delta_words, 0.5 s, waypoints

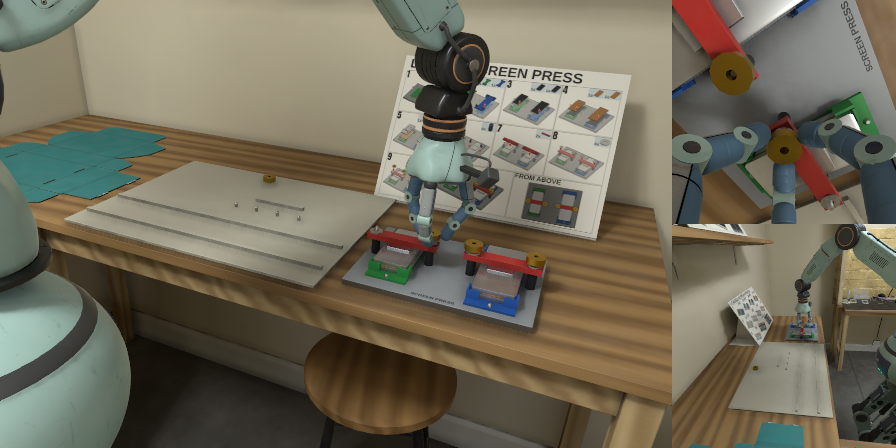R 154 356 738, 0 100 0, -100 0 -8, 25, tips 0 -20 147, 18 10 146, -18 10 147. Base. Camera 424, 1 42 91, 100 -3 0

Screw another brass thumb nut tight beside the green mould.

R up 1 cw 6 close 18t500511495i487492493m515492493 B500500500
